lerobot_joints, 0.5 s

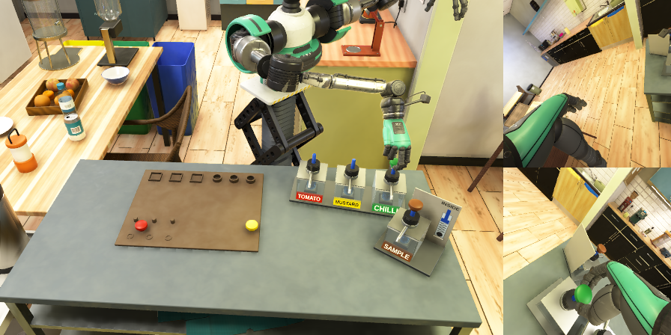R joints 101 22 -106 79 63 -81 96, 603 -103 179, -1 0 -100, 82 -57 -1, 29, tips 17 24 124, 26 67 125, 7 67 125, -10 43 56, -22 42 51. L joints 110 86 -61 108 92 -100 22, 381 399 464, 0 0 -100, -100 0 0, 96, tips 15 12 123, 21 -106 124, 4 -106 125, -13 -107 122, -28 -104 102. Torso joints 338. Base. Camera 1083 -1080 985, -59 49 -64, 65 76 -1
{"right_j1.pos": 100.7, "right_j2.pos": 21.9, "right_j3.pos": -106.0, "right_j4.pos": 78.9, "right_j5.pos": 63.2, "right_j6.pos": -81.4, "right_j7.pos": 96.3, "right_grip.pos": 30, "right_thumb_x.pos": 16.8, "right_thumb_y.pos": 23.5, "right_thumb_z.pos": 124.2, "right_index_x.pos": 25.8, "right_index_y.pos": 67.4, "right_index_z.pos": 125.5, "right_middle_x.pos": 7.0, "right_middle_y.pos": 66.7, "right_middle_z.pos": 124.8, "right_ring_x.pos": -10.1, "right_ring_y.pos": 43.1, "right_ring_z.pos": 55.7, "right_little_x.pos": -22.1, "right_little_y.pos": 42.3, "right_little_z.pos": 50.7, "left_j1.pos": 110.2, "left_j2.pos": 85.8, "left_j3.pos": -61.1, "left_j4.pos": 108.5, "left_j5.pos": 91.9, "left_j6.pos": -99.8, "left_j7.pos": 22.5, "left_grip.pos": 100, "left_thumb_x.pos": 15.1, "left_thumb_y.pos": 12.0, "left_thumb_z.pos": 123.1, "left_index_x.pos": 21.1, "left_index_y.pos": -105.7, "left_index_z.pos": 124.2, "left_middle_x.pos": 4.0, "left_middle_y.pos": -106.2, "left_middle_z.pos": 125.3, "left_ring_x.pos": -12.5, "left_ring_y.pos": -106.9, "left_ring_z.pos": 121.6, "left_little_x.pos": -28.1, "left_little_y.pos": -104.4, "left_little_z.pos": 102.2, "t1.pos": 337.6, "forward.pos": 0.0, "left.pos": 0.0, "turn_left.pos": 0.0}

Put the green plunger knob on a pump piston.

{"right_j1.pos": 99.2, "right_j2.pos": 21.5, "right_j3.pos": -106.4, "right_j4.pos": 78.2, "right_j5.pos": 62.2, "right_j6.pos": -80.3, "right_j7.pos": 96.9, "right_grip.pos": 14, "right_thumb_x.pos": 21.7, "right_thumb_y.pos": 67.5, "right_thumb_z.pos": 104.2, "right_index_x.pos": 20.7, "right_index_y.pos": 42.4, "right_index_z.pos": 115.5, "right_middle_x.pos": 5.4, "right_middle_y.pos": 46.2, "right_middle_z.pos": 115.0, "right_ring_x.pos": -10.2, "right_ring_y.pos": 43.3, "right_ring_z.pos": 55.6, "right_little_x.pos": -21.4, "right_little_y.pos": 41.4, "right_little_z.pos": 51.5, "left_j1.pos": 110.1, "left_j2.pos": 85.5, "left_j3.pos": -61.2, "left_j4.pos": 108.1, "left_j5.pos": 91.6, "left_j6.pos": -99.7, "left_j7.pos": 22.5, "left_grip.pos": 100, "left_thumb_x.pos": 15.1, "left_thumb_y.pos": 12.0, "left_thumb_z.pos": 123.1, "left_index_x.pos": 21.1, "left_index_y.pos": -105.7, "left_index_z.pos": 124.2, "left_middle_x.pos": 4.0, "left_middle_y.pos": -106.2, "left_middle_z.pos": 125.3, "left_ring_x.pos": -12.5, "left_ring_y.pos": -106.9, "left_ring_z.pos": 121.6, "left_little_x.pos": -28.1, "left_little_y.pos": -104.4, "left_little_z.pos": 102.2, "t1.pos": 337.4, "forward.pos": -0.1, "left.pos": 0.0, "turn_left.pos": 0.0}
